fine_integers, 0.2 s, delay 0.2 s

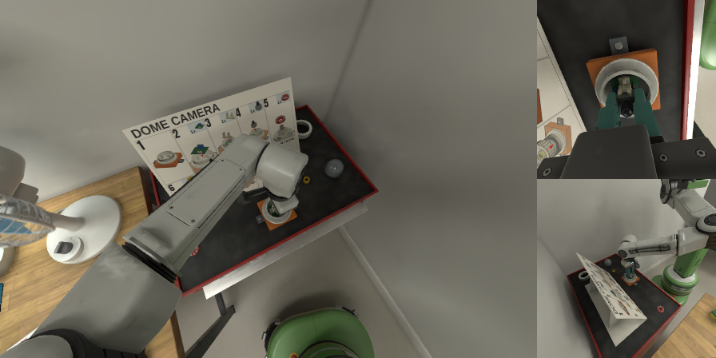R 656 125 64, 1 0 -100, -96 -27 -1, 21. Base. Head -11 64. Camera 503 183 571, 43 -8 -90, -19 -98 0
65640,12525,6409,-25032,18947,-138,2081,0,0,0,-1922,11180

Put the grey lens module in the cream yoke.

65648,12537,6277,-25042,18934,-150,3581,1,1,0,-1929,11164
